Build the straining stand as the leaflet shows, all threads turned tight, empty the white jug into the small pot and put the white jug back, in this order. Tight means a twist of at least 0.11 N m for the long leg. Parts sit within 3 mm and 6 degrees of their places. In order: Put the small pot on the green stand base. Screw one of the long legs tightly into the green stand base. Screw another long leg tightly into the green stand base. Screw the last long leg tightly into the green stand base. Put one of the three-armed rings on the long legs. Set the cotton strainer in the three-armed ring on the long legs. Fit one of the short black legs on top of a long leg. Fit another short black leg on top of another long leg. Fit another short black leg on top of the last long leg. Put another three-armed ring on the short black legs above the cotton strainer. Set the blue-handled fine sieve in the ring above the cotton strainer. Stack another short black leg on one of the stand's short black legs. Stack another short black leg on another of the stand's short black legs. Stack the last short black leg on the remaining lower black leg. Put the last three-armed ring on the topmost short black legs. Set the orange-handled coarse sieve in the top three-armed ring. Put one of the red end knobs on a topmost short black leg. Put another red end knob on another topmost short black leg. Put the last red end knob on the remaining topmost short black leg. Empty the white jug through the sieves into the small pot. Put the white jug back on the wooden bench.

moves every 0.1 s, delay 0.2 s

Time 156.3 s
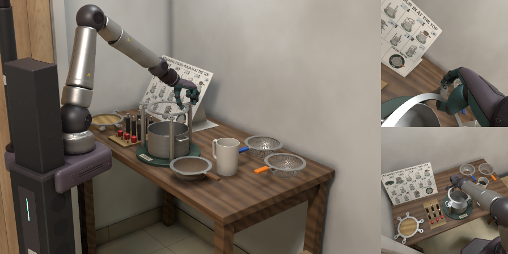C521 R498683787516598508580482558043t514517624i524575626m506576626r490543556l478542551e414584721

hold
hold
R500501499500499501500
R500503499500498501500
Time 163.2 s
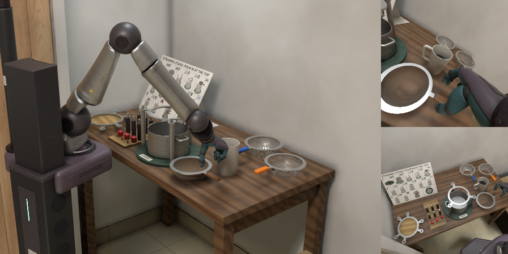C521 R519706695489598517578498563056t515511624i524582626m507582626r490541566l478539560e449589668

hold
hold
hold
hold
R498499501
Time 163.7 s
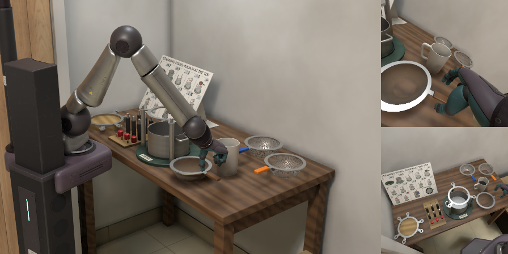C521 R520708694492598519578494562056t515511624i524582626m507582626r490541566l478539560e450590665

hold
hold
R499500501
hold
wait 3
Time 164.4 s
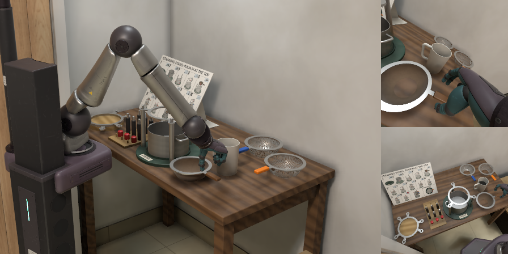C521 R519708694492598519578494562056t515511624i524582626m507582626r490541566l478539560e450590665

hold
R499503499t500505500i500496500m500494500
R499508499499500500500
R499516499t500505500i500495500m500494500e511508499
R499522500t500504500i500495500m500495500
R499522500t500504500i500495500
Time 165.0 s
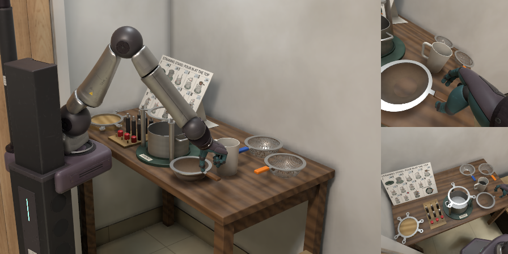C521 R519710694492598518578495562048t515515624i524579626m507577626r490541566l478539560e451591665

R499516500t500499500i500498500
R499509500t500506499i500496499m500497499l501500499
Rt500502500i500499500m500500499l501500500
Rm500501500
